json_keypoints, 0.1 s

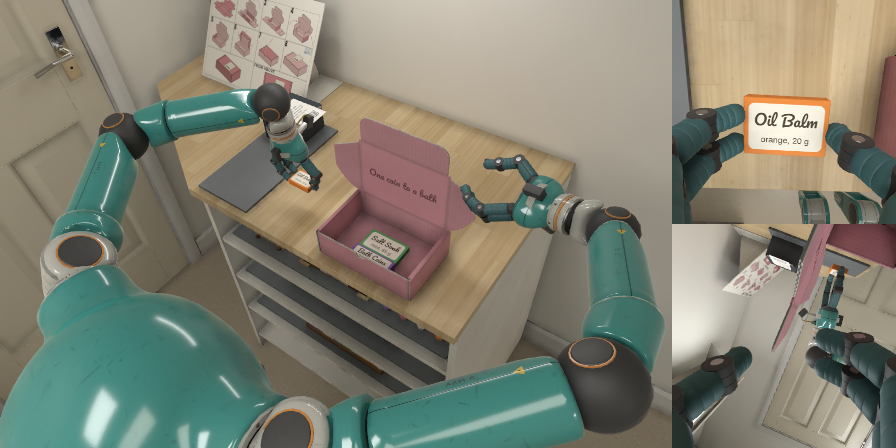R 626 -164 253, 18 96 -20, -91 9 -42, 44, tips 0 -32 145, 12 30 146, -12 30 146. L 574 234 96, 18 2 -98, -2 -100 -2, 55, tips 0 37 145, 12 -35 146, -12 -35 147. Base. Camera -26 -443 913, 48 47 -74, 62 -78 -10
{"right": {"points": [604.3, -279.9, 276.1, 655.5, -167.2, 265.9, 597.3, -161.5, 239.2], "thumb": [0.0, -31.6, 145.3], "index": [11.5, 29.9, 146.5], "middle": [-11.5, 29.8, 146.2]}, "left": {"points": [553.1, 232.0, 213.9, 573.7, 196.5, 95.0, 574.8, 271.6, 96.5], "thumb": [0.0, 37.5, 145.3], "index": [11.5, -34.6, 146.5], "middle": [-11.5, -34.9, 146.6]}, "base": [0.0, 0.0, 0.000]}

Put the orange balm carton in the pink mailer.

{"right": {"points": [604.1, -279.9, 276.2, 655.3, -167.1, 266.0, 597.2, -161.5, 239.3], "thumb": [0.0, -32.2, 145.4], "index": [11.5, 30.2, 146.5], "middle": [-11.5, 29.3, 146.4]}, "left": {"points": [539.2, 169.3, 226.6, 561.4, 141.3, 108.1, 561.9, 201.9, 109.4], "thumb": [0.0, 28.5, 144.2], "index": [11.5, -26.6, 145.3], "middle": [-11.5, -29.3, 146.1]}, "base": [0.0, 0.1, 0.000]}
